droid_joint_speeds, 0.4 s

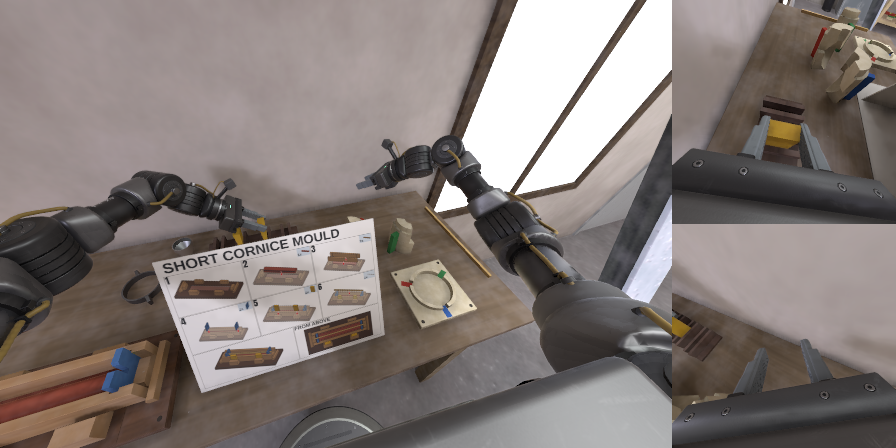R joints 62 33 -34 65 -65 -14 -127, 758 -268 148, 60 52 -62, 66 -75 1, 46. L joints 82 22 -91 53 -48 37 -135, 688 95 92, 6 -77 -63, -100 -7 0, 38. Torso joints 739. Base. Camera 131 -19 589, 70 -16 -70, -23 -97 0

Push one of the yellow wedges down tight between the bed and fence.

[0.00, 0.00, 0.00, 0.01, 0.00, -0.01, 0.01, 0.58, 0.13, 0.37, 0.22, 0.60, -0.15, -0.21, 0.26, 0.74, 0.000, 0.000, 0.000, 0.000]
